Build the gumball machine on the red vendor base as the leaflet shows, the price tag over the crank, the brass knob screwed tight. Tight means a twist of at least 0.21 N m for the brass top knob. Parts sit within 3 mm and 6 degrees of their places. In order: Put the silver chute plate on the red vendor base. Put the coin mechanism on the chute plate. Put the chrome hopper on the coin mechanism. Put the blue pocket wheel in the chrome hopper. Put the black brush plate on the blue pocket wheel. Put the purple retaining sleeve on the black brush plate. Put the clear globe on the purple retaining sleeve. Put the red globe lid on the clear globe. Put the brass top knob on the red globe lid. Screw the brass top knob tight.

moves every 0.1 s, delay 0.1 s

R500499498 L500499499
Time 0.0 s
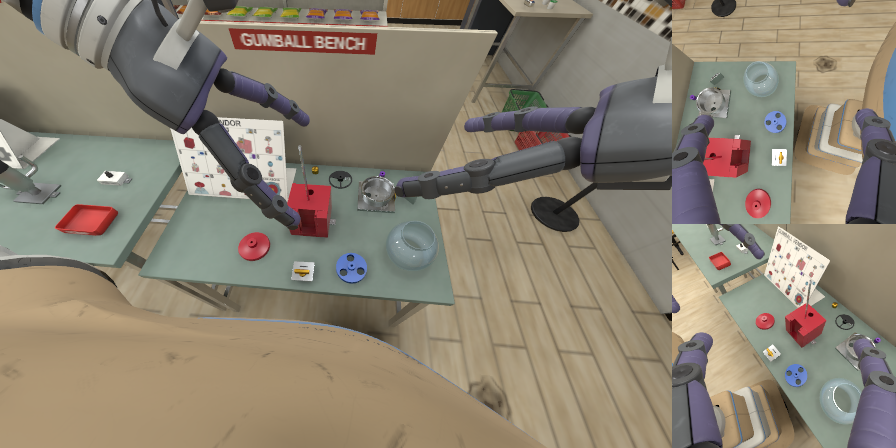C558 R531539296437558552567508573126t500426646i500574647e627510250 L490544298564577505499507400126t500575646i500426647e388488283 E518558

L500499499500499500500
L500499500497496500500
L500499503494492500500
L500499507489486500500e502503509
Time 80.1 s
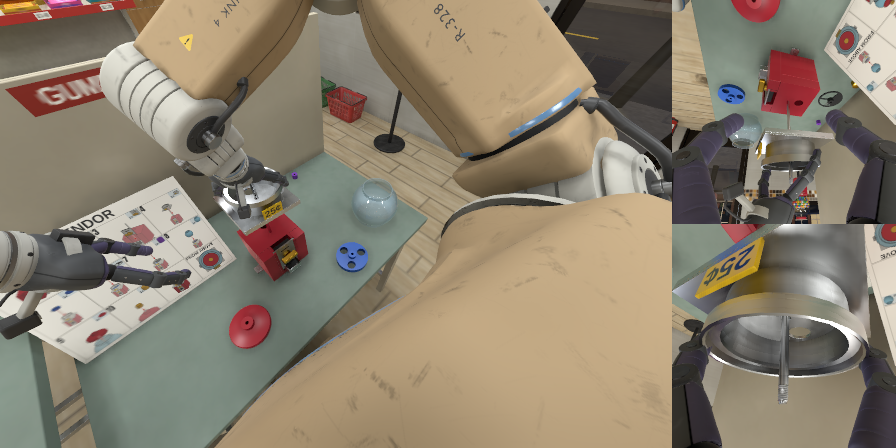C554 R455593342488585552403501476126t500428646i500570646e502500320 L431584292523587544411500546076t500547646i500455647e388522214 E456553

R501539499e486535509
R501539499e489537510
R501536499
R501530499
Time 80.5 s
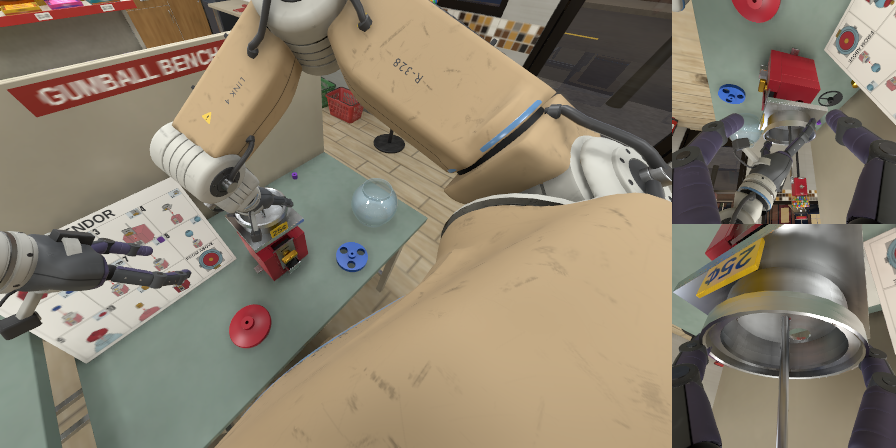C554 R455611342488585552403501476126t500428646i500570646e496514323 L431584292523587544411500546076t500547646i500455647e388522214 E456553

R501520498e497524506
R502512498e500519507
R501507499 L501499499
R501506499
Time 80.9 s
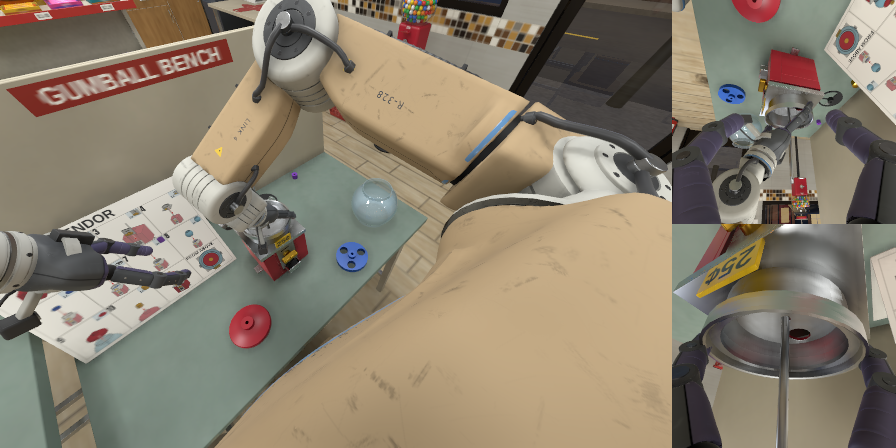C554 R455621342488585552403501476126t500428646i500570646e494524325 L431584292523587544411500546076t500547646i500455647e388522214 E456553

R501502499
hold
hold
hold
hold
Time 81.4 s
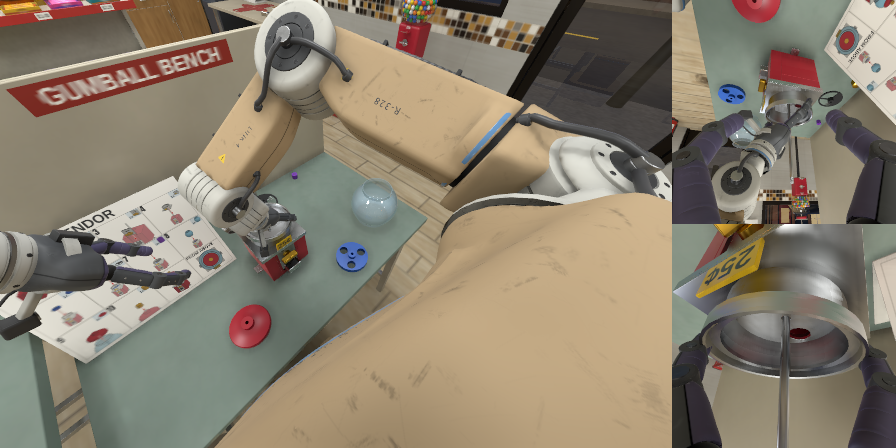C554 R455624342487585552403501475126t500428646i500570647e494526325 L431584292523587544411500546076t500547646i500455647e388522214 E456553

R501489499
R501482499
R501485499
hold
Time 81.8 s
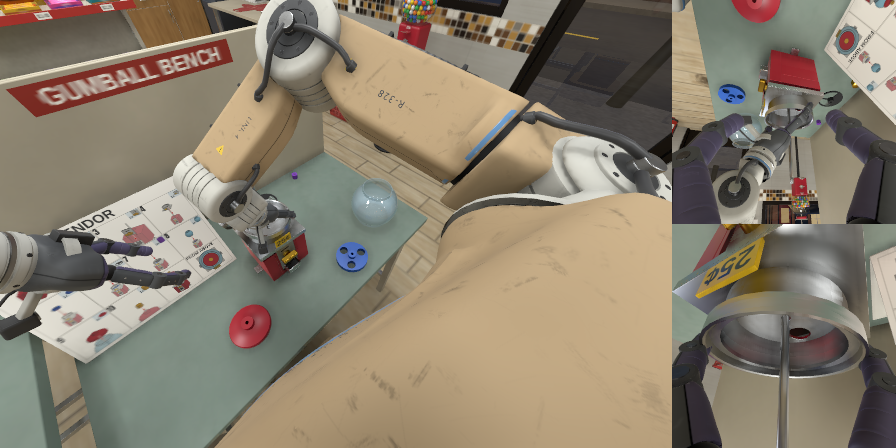C554 R455620342487585552403500475126t500428646i500570647e495523325 L431584292523587544411500546076t500547646i500455647e388522214 E456553

hold
hold
R501502498503500498500
R500504497505500497500
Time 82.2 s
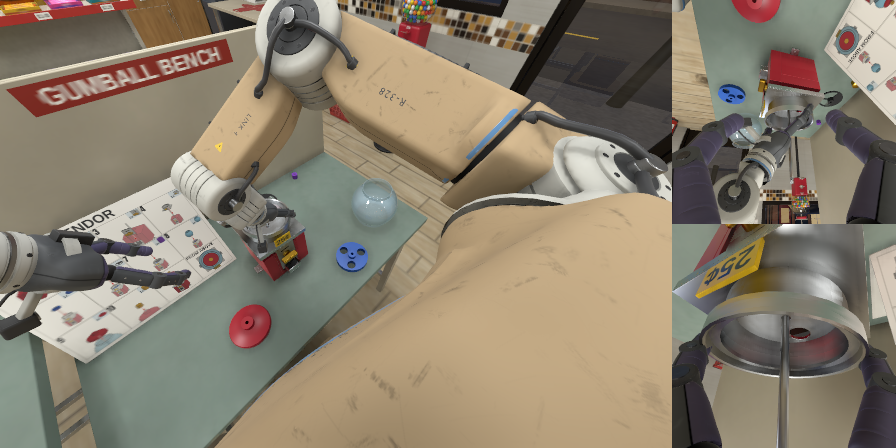C554 R454619342488584552403501476126t500428646i500570646e495523325 L431584292523587544411500546076t500547646i500455647e388522214 E456553

R500499497504500498500
R501491498
R501487499
R501487499
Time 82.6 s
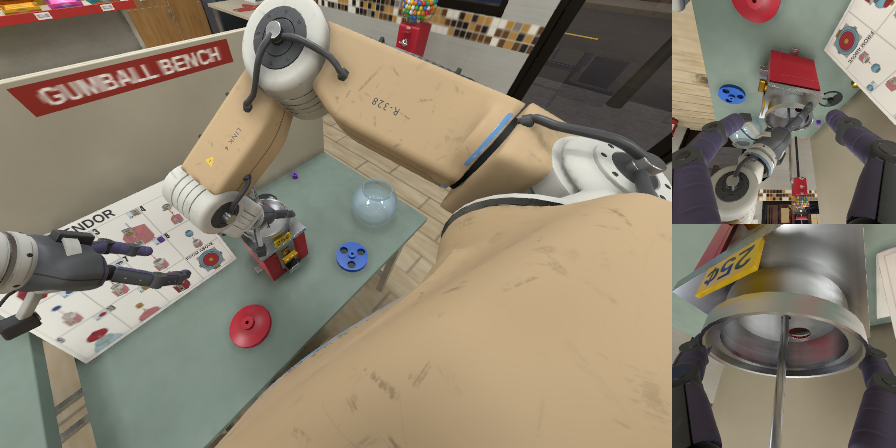C554 R454619341490582556403505476126t500428646i500570646e492524322 L431584292523587544411500546076t500547646i500455647e388522214 E456553

R501487499
R501486499
R501487499
R501487499
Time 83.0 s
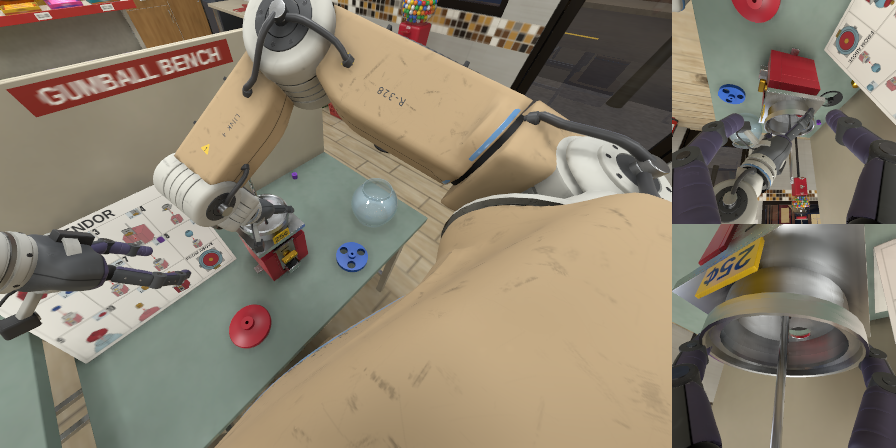C554 R454614341490582556403505476126t500428646i500570646e493521322 L431584292523587544411500546076t500547646i500455647e388522214 E456553

R501487499
R502486499
R502486499
R501487499
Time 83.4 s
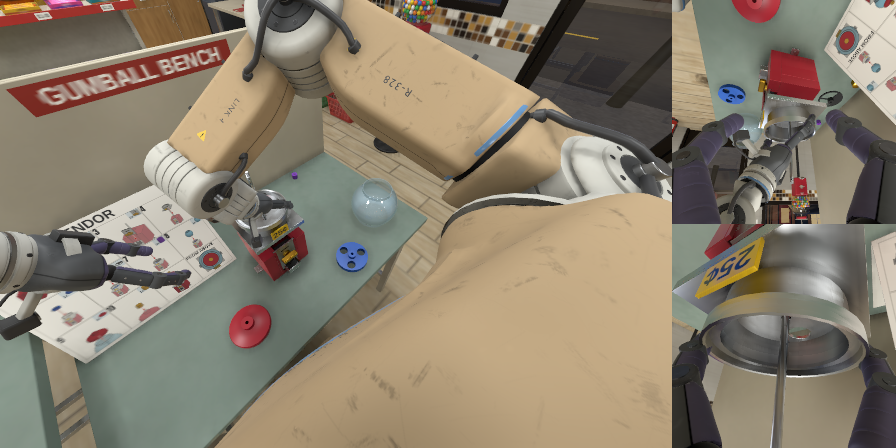C554 R454610341490582556403505476126t500428646i500570646e495518322 L431584292523587544411500546076t500547646i500455647e388522214 E456553

R501488499e501492497
R501487499e502490497
R501487499e502491497
R501487499e502490497
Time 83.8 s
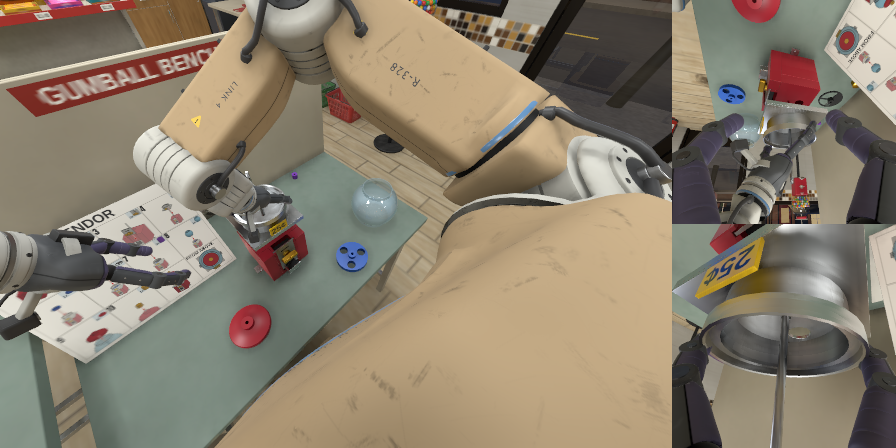C554 R454605341490582556403505476126t500428646i500570646e496514322 L431584292523587544411500546076t500547646i500455647e388522214 E456553

R502487499e502488495
R502486499e502489495
R502487499e502492497
R501487499e502494499
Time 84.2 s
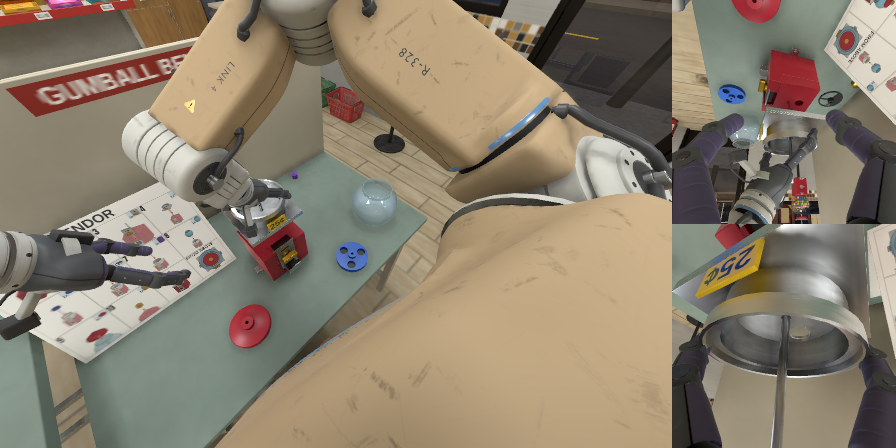C554 R454601341490582556403505476126t500428646i500570646e497508320 L431583292523587544411500546076t500547646i500455647e388522214 E456553

R501487499e502495499
R502487499e503494499
R502487499e503494499
R501487499e503494499
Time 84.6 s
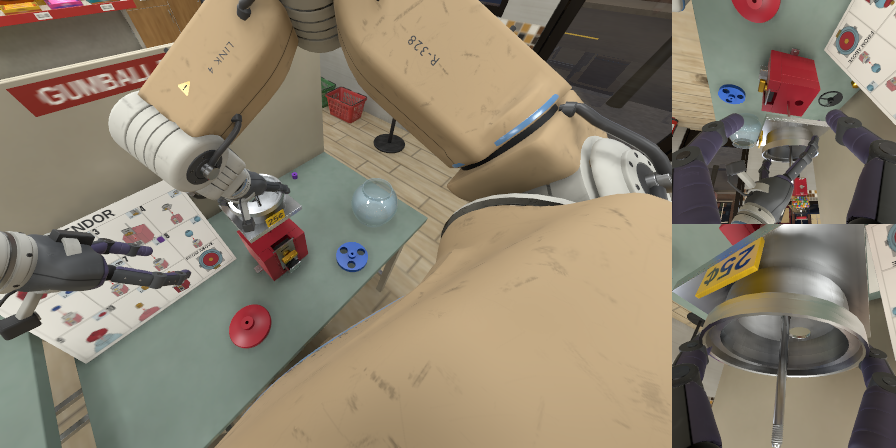C554 R454596342490582556403505476126t500428646i500570646e498505320 L431584292523587544411500546076t500547646i500455647e388522214 E456553

R501487499e502493497
R501487499e502491495
R502487499e502491494
R502487499e503491494
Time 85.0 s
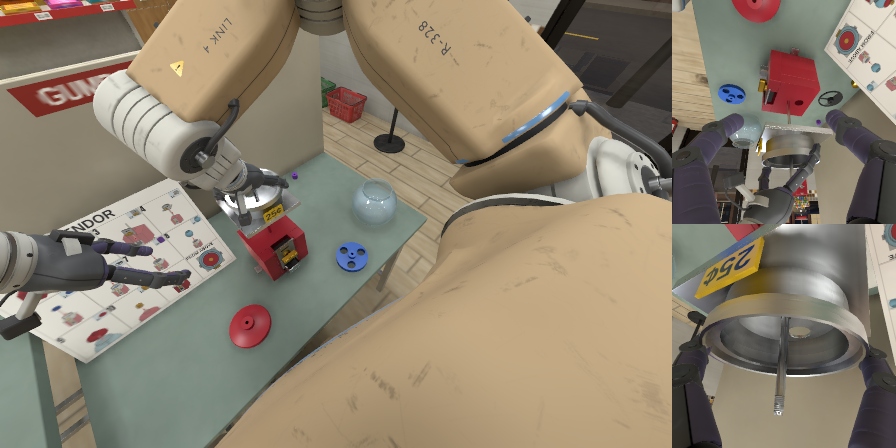C554 R454592341490582556403505476126t500428646i500570646e500502318 L431584292523587544411500546076t500547646i500455647e388522214 E456553

R501487499e503492495
R501487499e502494497
R502487499e502495499
R502487499e503495499
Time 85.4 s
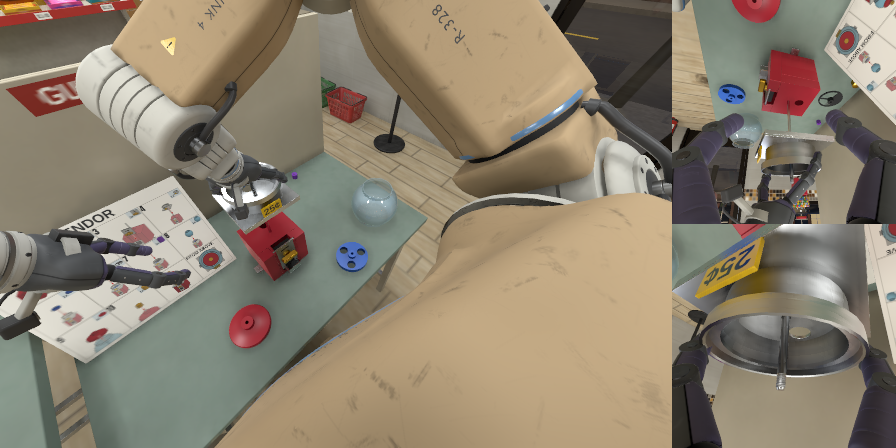C554 R454587342490582556403505476126t500428646i500570646e501498317 L431584292523587544411500546076t500547646i500455647e388522214 E456553

R501487499e503496498
R501487499e503496498
R502487499e503495498
R502487499
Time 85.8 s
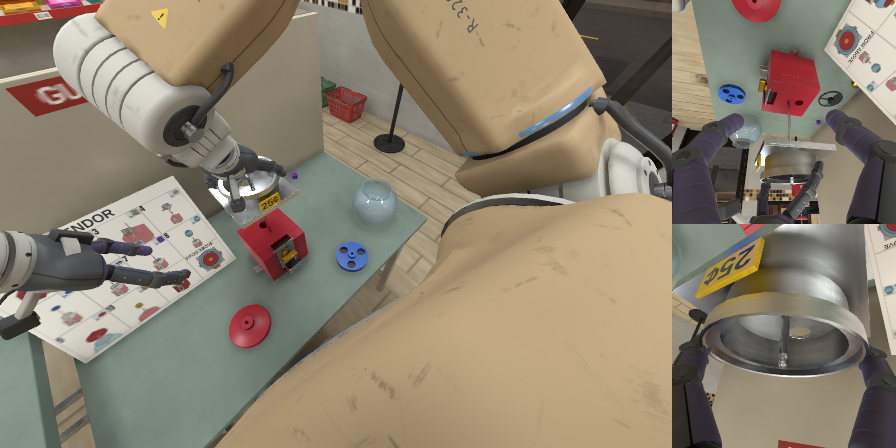C554 R454583342490582556403505476126t500428646i500570646e503495316 L431583292523587544411500546076t500547646i500455647e388522214 E456553

R502487499
R501487499
R501487499
R501487499
